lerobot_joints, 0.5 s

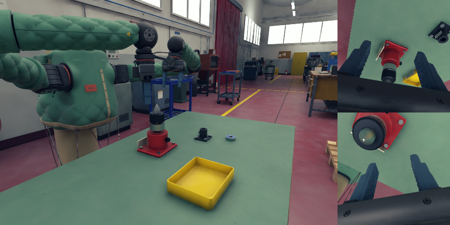R joints 112 48 -99 113 106 -91 -164, 693 -188 211, 0 0 -100, 74 -67 0, 52. L joints 96 52 -76 127 103 -82 2, 602 107 228, 9 -34 -94, 97 26 0, 70. Torso joints 492. Base. Camera 1147 -707 337, -55 80 -25, 82 57 -1
{"right_j1.pos": 112.1, "right_j2.pos": 48.1, "right_j3.pos": -98.8, "right_j4.pos": 113.1, "right_j5.pos": 105.9, "right_j6.pos": -91.1, "right_j7.pos": -163.9, "right_grip.pos": 47, "left_j1.pos": 96.3, "left_j2.pos": 51.5, "left_j3.pos": -76.2, "left_j4.pos": 126.8, "left_j5.pos": 103.4, "left_j6.pos": -82.0, "left_j7.pos": 2.1, "left_grip.pos": 64, "t1.pos": 492.5, "forward.pos": 0.0, "left.pos": 0.0, "turn_left.pos": 0.0}

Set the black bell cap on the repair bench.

{"right_j1.pos": 111.0, "right_j2.pos": 42.9, "right_j3.pos": -100.6, "right_j4.pos": 113.0, "right_j5.pos": 105.2, "right_j6.pos": -87.5, "right_j7.pos": -144.3, "right_grip.pos": 72, "left_j1.pos": 96.4, "left_j2.pos": 51.5, "left_j3.pos": -76.2, "left_j4.pos": 126.8, "left_j5.pos": 103.4, "left_j6.pos": -82.1, "left_j7.pos": 2.1, "left_grip.pos": 64, "t1.pos": 492.2, "forward.pos": 0.0, "left.pos": -0.1, "turn_left.pos": 0.0}
